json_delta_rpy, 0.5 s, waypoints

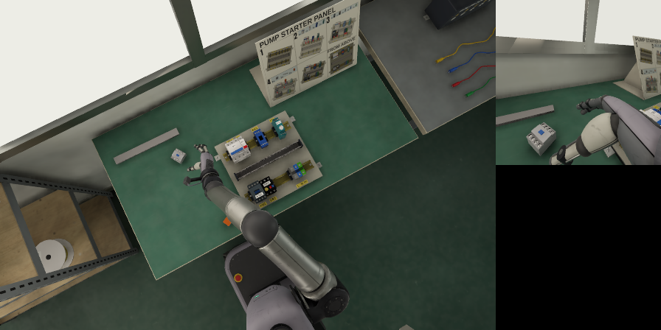R 640 14 95, 51 49 -71, 70 -72 1, 80, tips 13 -7 104, 20 86 105, 5 85 106, -9 34 56. Base. Camera 358 -66 1204, 15 -8 -99, -47 -88 0

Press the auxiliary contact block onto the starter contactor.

{"arm": {"position": {"x": 52.0, "y": 52.5, "z": -34.4}, "rotation": {"roll": 0.4, "pitch": 0.1, "yaw": -10.9}, "thumb": {"thumb_x": 0.1, "thumb_y": 0.1, "thumb_z": 0.1}, "index": {"index_x": 0.0, "index_y": -0.6, "index_z": 0.1}, "ring": {"ring_x": 0.0, "ring_y": 0.0, "ring_z": 0.1}}, "base": {"forward": 0.0, "left": 0.1, "turn_left": 0.0}}
